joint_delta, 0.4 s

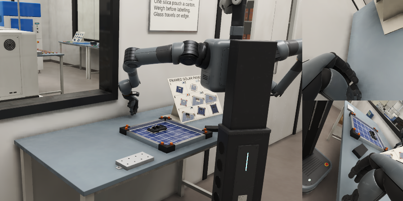R joints 66 102 -123 116 -34 35 55, 298 -294 74, 0 0 -100, -9 100 0, 39, tips 17 19 124, 26 75 125, 6 74 125, -13 40 66. L joints 51 73 -81 80 115 -23 -37, 599 391 34, 1 1 -100, -82 57 0, 17, tips 17 -28 123, 25 -58 124, 6 -65 124, -13 -41 59. Torso joints 728. Base. Camera -1377 763 620, 94 -23 -24, -23 -97 4

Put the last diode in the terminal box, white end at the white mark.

R501499500500499500502501t500500500i500500500m500500500r500500500 L598611317695141625973485t500492498i500501500m500507498r500499498 B500500500
